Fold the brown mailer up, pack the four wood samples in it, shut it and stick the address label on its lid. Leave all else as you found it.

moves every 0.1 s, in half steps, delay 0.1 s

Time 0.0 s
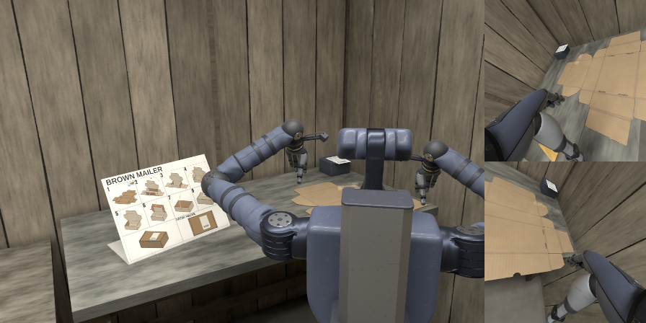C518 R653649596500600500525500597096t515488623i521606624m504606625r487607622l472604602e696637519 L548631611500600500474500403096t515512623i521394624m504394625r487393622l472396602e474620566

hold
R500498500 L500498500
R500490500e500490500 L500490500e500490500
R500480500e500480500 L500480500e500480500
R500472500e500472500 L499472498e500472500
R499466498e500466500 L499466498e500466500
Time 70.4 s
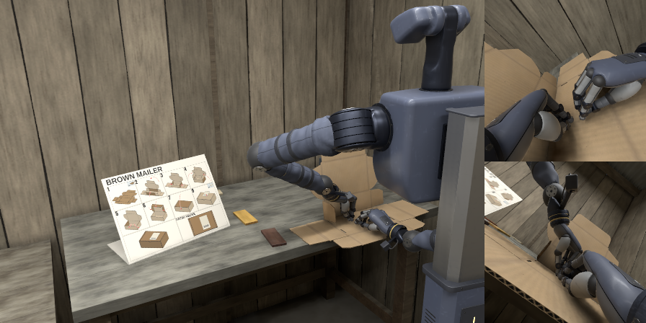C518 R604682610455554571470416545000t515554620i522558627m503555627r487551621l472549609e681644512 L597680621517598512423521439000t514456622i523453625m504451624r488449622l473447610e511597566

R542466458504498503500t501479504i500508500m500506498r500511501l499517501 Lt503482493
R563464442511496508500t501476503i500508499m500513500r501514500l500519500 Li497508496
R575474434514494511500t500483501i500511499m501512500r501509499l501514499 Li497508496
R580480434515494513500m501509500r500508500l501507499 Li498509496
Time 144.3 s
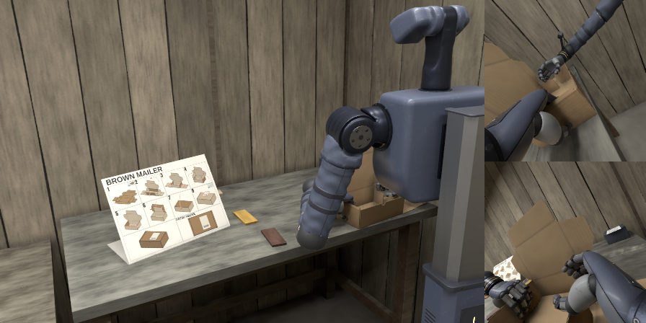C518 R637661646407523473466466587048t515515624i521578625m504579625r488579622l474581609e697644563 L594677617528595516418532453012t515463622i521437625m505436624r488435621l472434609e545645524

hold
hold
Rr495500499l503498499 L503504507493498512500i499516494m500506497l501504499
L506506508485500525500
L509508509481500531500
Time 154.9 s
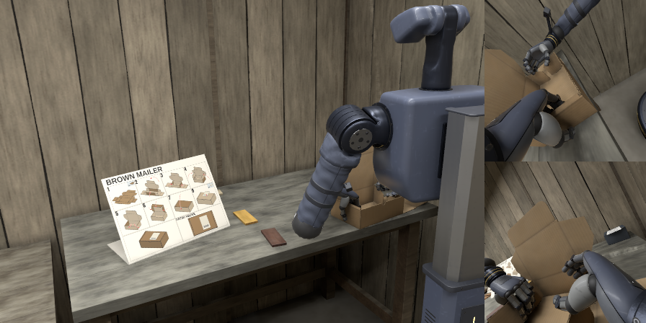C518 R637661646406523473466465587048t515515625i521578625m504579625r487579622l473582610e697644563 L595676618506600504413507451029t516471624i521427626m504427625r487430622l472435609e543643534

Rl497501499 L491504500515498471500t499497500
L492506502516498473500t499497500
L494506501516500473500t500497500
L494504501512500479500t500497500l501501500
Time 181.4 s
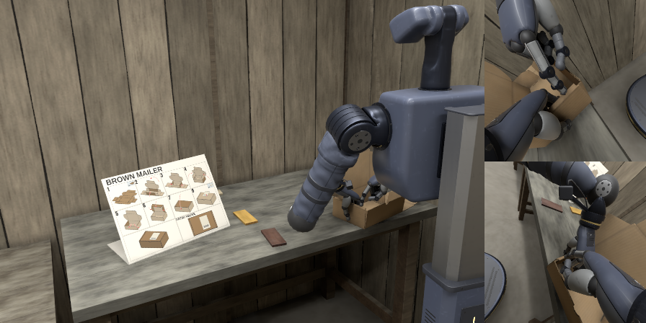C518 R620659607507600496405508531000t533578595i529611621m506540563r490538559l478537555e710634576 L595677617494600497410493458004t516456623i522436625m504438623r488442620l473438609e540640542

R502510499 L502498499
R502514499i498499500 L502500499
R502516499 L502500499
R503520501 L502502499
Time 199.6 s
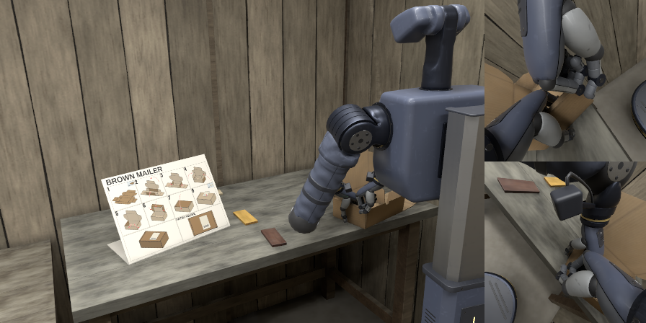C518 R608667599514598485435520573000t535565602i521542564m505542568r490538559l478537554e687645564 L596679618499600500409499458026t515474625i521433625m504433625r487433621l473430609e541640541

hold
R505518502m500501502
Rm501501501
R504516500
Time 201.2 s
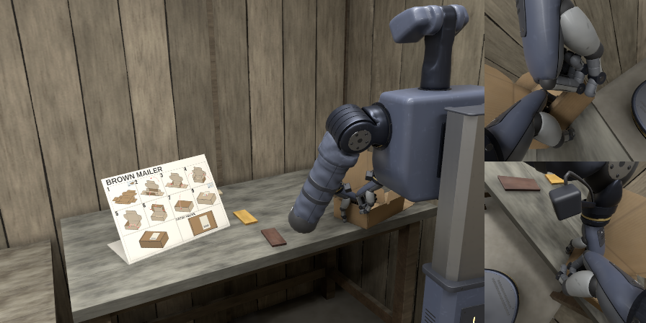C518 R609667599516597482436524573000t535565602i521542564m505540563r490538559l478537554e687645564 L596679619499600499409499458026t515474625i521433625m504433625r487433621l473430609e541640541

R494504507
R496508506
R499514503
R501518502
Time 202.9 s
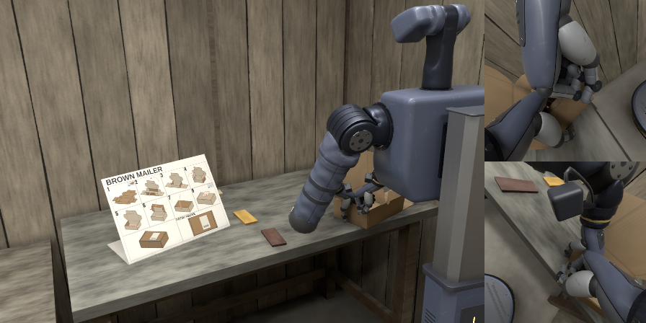C518 R607668600513598486435519574000t535565602i521542564m505538560r490538559l478537554e687645564 L596679618499600500409499458026t515474625i521433625m504433625r487433621l473430609e541640541

Rm500506510 L498502505
Rm500506511 Lt500494500i500503501m500504500r500504500l500504500
Rm500507511 L498502505498496501500m500505500r500505500l500505500
Rm500507511 L498502505498492501500t500494500i500505500m500505500r500505500l500505500
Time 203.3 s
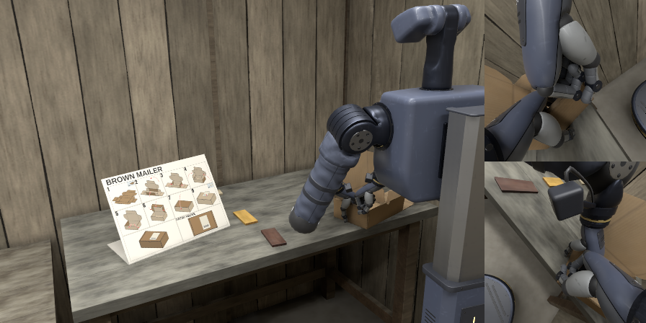C518 R607668600513598487435519574000t535565602i521542564m505538560r490538559l478537554e687645564 L596679618499600500409499458021t515471625i521434626m504435625r487435621l473432609e541640540

Rm500507511 L499502507500490500500t500494500i500507500m500505500r500505500l500505500
Rm500508511 L499502507500490500500t500495500i500507500m500505500r500505500l500505500
Rm499508512 L498502505497492499500t500494500i500501500m500505500r500505500l500505500
L496502506497492499500t500494500i500499499m500505500r500505500l500505500
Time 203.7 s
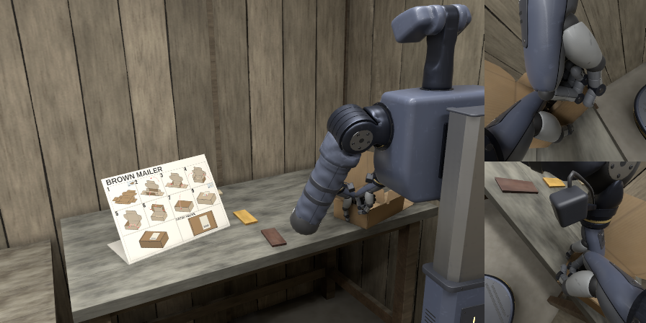C518 R608668600513598487435518574000t535565602i521542564m506540562r490538559l478537554e687645564 L597678618498600500413498451008t515464625i521440626m504441625r487441622l473439609e542641539

L496504506500494500500t500498500i500504499m500501500r500506500l500507500
Rm500508512 Lt502487495i500511497m500504497
Lt503475489i499517495m501507496r501504499
Rm500507512 Lt504468483i499519492m501510495r501506498
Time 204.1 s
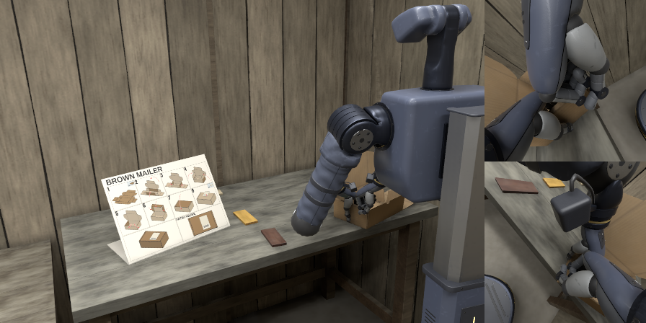C518 R608668599512598487435518574000t535565602i521542564m505540562r490538559l478537554e688645563 L597678618498600500414498448005t515462625i521441626m504443625r487445622l473446609e542641538

Lr501506497
Lt504469484i499520492l500501500
Rm500507512
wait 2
R503522505
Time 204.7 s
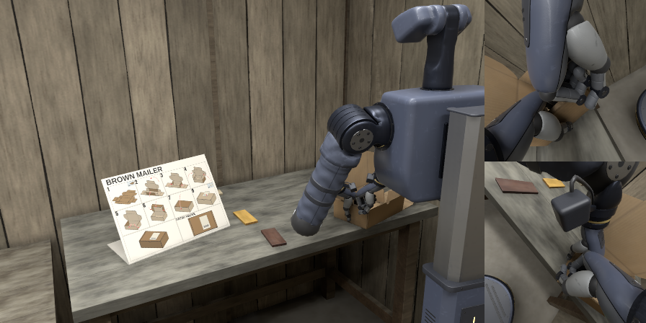C518 R608668599512598487435518574000t535565602i521542564m505540563r490538559l478537554e688645563 L597678618498600500414499448003t516461624i523442626m505443625r487446622l473447609e542641538

R504502505
R503486505m500506509
R505468506m500503503
R515446504496500502500m500498498
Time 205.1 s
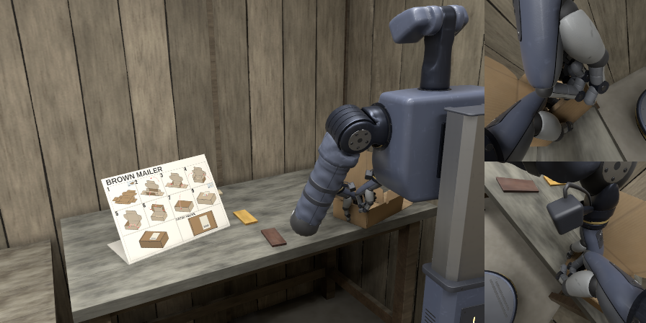C518 R609664600516597483436523573000t535565602i521542564m505547574r490538559l478537554e685645566 L596678619499600499414499448003t516461624i523442626m505444625r487446622l473447609e542641538

R528440503503498505500m500494492
R530466508512498512500m500494491
R530494512520498519500
R529506511522496523500m500499497
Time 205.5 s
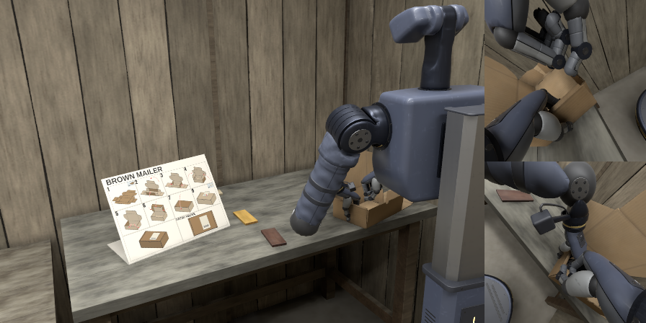C518 R614656602506599492433510574000t535565602i521542564m505541565r490538559l478537554e694644564 L596678619499600499414499448003t516461624i523442626m505444625r487446622l473447609e542641538

R529506511522496523500
R529506511524496524500m500500499
R527506511524496524500
R527508510523496525500
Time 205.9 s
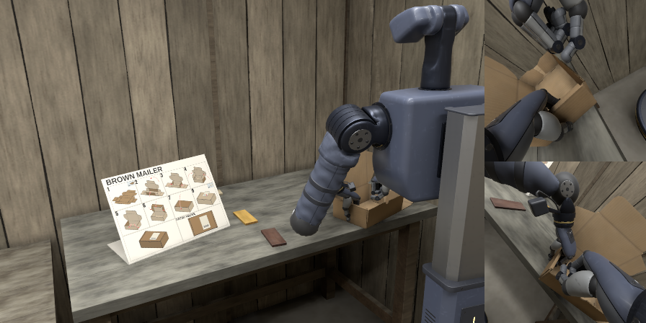C518 R620657605488599509431485571000t535565602i521542564m505541564r490538559l478537554e712640554 L596678619499600499414499448003t516461624i523442626m505444625r487446622l473447609e542641538

R527508511524496524500
R527508511524498524500
R527508511523498525500
R527508511524496524500
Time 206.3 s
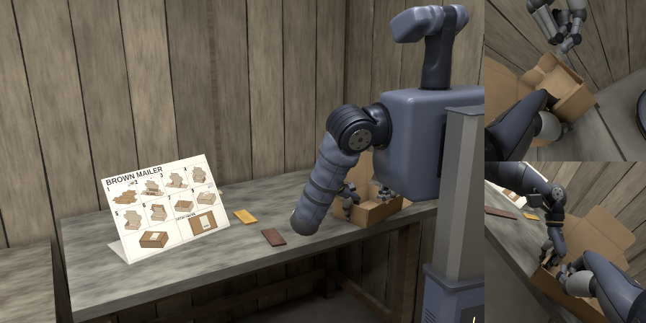C518 R626658608470592526435461565000t535565602i521542564m505540564r490538559l478537554e727632543 L596678619499600499414499448003t516461624i523442626m505444625r487446622l473447609e542641538

R527508510524496522500
R516506506514498516500
Lt502469484i497520491
hold
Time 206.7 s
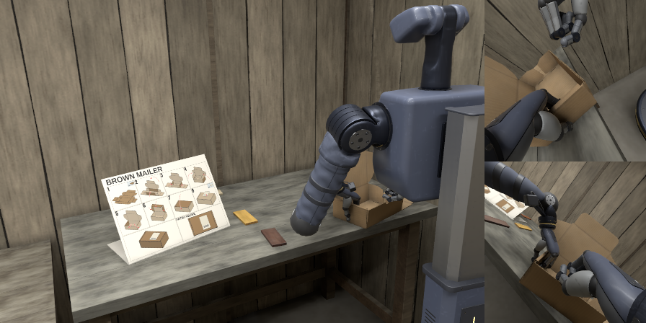C518 R629659610459585535439447558000t535565602i521542564m505540564r490538559l478537554e731628537 L596678619499600499414498448003t516461624i522442626m505444625r487446622l473447609e542641538

hold
hold
Rt499494506i500495512m500499505r500499501
Rt497477518i500500539m500500523r500495510l501498503 Lt503469485m500508497
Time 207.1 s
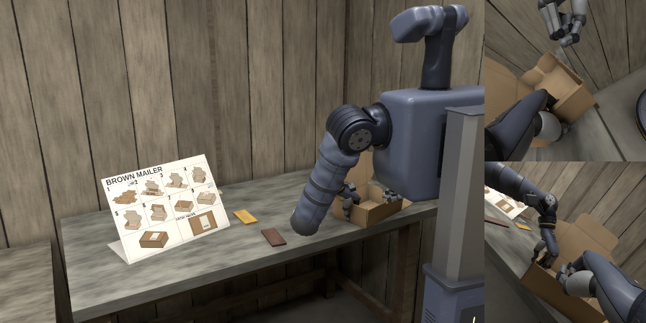C518 R629659610459585535439447558000t535564604i520539567m505540565r490538559l478537554e731629537 L596678618499600499414498448003t515461624i519442626m505444625r487446621l473447609e542641538

Rt490451523i501529558m499526552r499509545l501498527
Rt485442515i502566546m499559553r497542560l498521550
Rt486449503i501561520m499556533r498569546l493561544
Rt489469497i500535500m500534508r499555517l492563520
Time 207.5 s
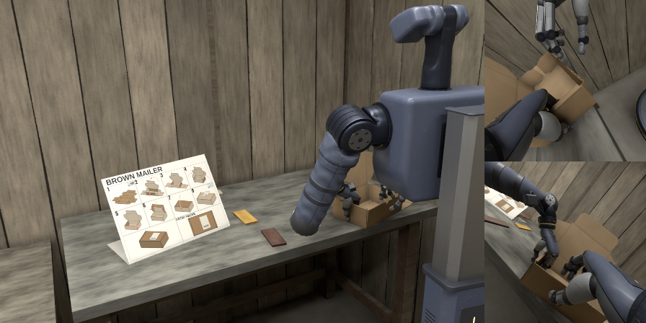C518 R629659610459585535439447558075t521502627i522595627m504589626r488575622l475560607e731629537 L596678618499600499414498448003t515461624i519443626m504444625r487446621l473447609e542641538

Ri499511497m500517499l497543496
Rm500510499r500512498l500514495
Rl501506497
hold
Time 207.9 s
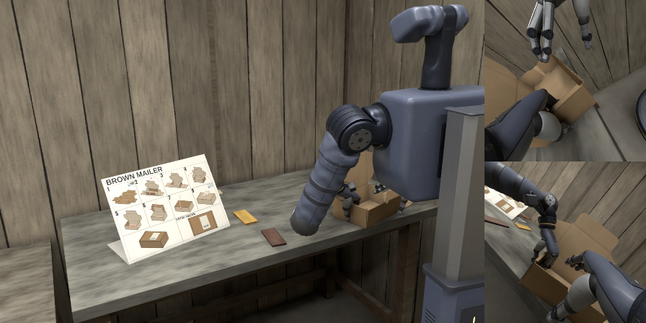C518 R629659610459585535439447558096t515488623i521602625m504606625r488606622l472602603e731629537 L596678618499600499414498448003t515461624i519443626m504444625r487446621l473447609e542641538

Rl500502499
Rl500502499
hold
Rt500501500i500501499m500498500r500498500l500499500
R494494496493500508500t500509501i500493500m500489500r500490500l500493504 L480502490500502500500
R484484490483498517500t500514501i500492499m500487500r500489500l500492504 L455502475500506500500
R478480486480498523500t500513501i500492499m500488500r500489499 L442502465500510500500
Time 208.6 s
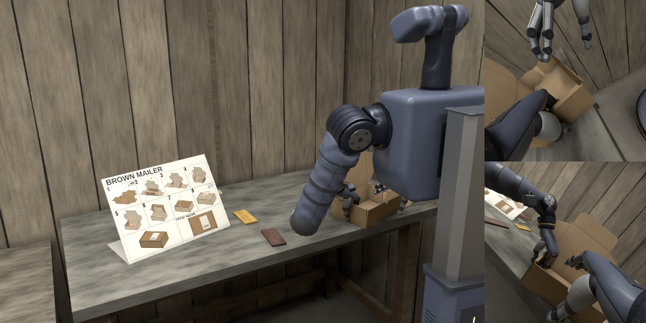C518 R628658609456584531441447561089t515494624i521596627m504599625r488600622l472600604e732628538 L594678617499600499414498450003t515461624i519442626m504444625r487447621l473447609e539641535

R475480485477498526500t500506500i500498499m500495500r500496500l500493503 L439502464500510500500
R475480485476498524500t500503500i500498500m500499500r500495500l500495502 L439502464500510500500
R478480486476498524500t500509500i500495500m500498500 L441502464500510500500
R480480485477498526500t500502500i500499500m500499500 L441502464499510498500
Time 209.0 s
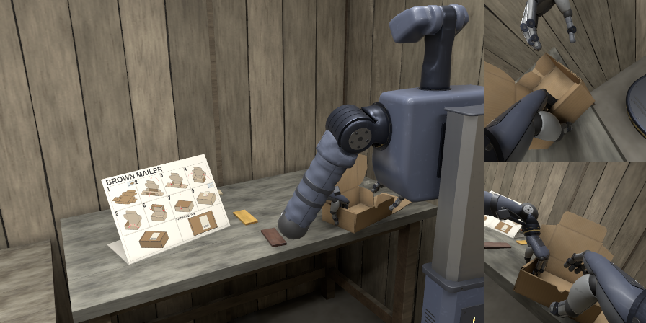C518 R622653605440578516450448569072t515504624i521591625m504591625r488591622l472592608e732628541 L580678609499600500410499456003t515461624i519442626m504444625r487447621l473447609e529638527

R478480486479498525500t500499500i501500500m500498500 L439502464499510498500
R476482487478496524500i500501500l500499500 L438502463500510500500
R476486491476496524500 L440500462500510500500t501469485
R473492499477498526500l501499501 L441500464500510500500
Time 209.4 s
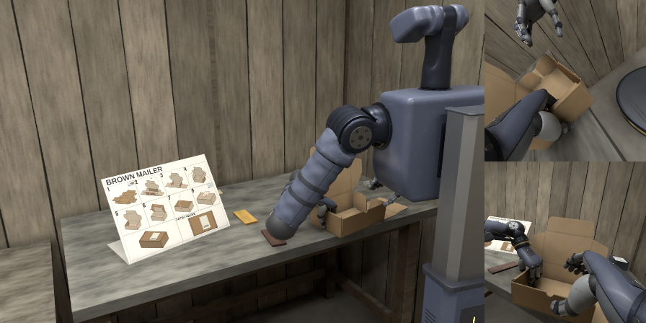C518 R616648602426567501458452577069t515505624i521589625m504589625r488590622l472591608e732628545 L567678601500600500407500463003t515461624i519442626m504444625r487447621l473447609e520633519

R473498508479498525500 L440500466500510500500
R471504518478498524500 L442500465498510501500
R469512528476498524500l500501500 L442500465498510501500
R468516535477498526500 L459500475500508500500
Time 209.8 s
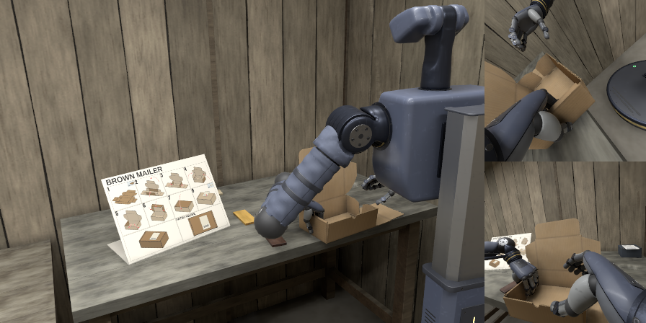C518 R609648604414551490465459584070t515505624i521589625m504589625r488590622l473590609e729629554 L554678593500600500405500470003t515461624i519442626m504444625r487447621l473447609e512627512

R469518537479498525500
R469520537478498524500 L498500501
R469520537478498524500
R479514525483500517500 L500500500
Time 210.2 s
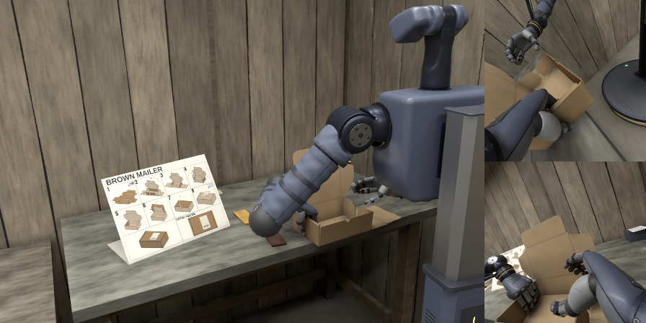C518 R602651612407530481471468590070t515505624i521589625m504589625r488590622l473591609e723628571 L551678591500600500404500473003t515461624i519442626m504444625r487447621l473447609e511626511

R493506510
hold
hold
R500500500
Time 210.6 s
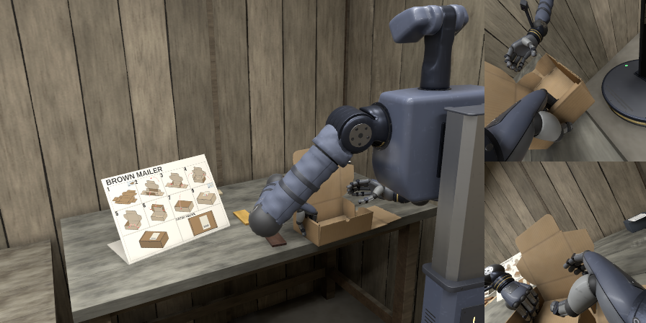C518 R600652614405525480473472592070t515505624i521589625m504589625r488590622l473591609e722628573 L551678590500600500404500473003t515461624i519442626m504444625r487447621l473447609e511626511

hold
hold
L503498496
L504496494
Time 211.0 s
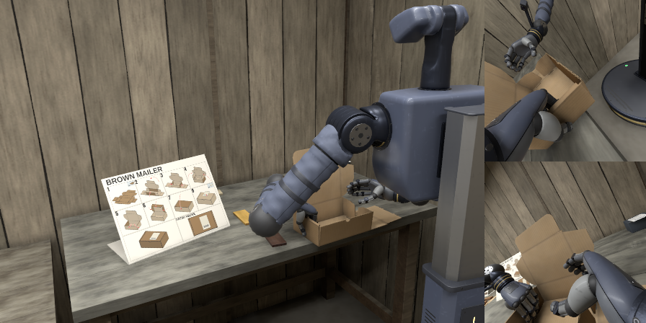C518 R600652614405525480473472592070t515505624i521589625m504589625r488590622l473591609e722628573 L551678590500600500404500473003t515461624i519442626m504444625r487447621l473447609e511626510

hold
hold
R500502500500498500500t500501500i500499500m500499500 Lt500471487m500506497r501503499
R497514504501496502500r500499500 L500502500t500485495i501510497m500503499r500501499
